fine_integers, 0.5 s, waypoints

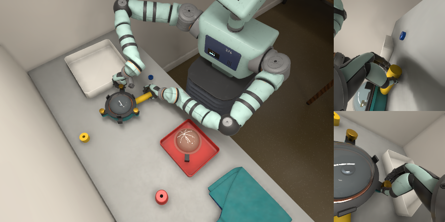R 494 -325 86, 0 0 -100, 46 -89 0, 19, tips 13 23 105, 18 54 105, 3 55 106. L 411 -214 23, 36 -40 -84, 19 92 -35, 25, tips 11 -20 104, 16 -58 105, 4 -59 105. Base. Camera 816 268 979, -37 -31 -88, -66 75 1
49420,-32542,8582,30499,7480,19,1873,1349,2345,10457,1840,5412,10520,302,5544,10555,41128,-21394,2270,1662,26774,-5430,2545,1115,-2014,10404,1627,-5780,10489,393,-5858,10524,0,0,0

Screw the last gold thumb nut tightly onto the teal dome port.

49171,-32493,8482,25598,18364,-56,2840,1307,1751,10469,1848,6007,10540,302,6170,10561,41101,-21316,2286,1430,26812,-5247,1048,2304,-7203,6605,1807,-1903,8197,408,-3536,9504,-7,-1,-1
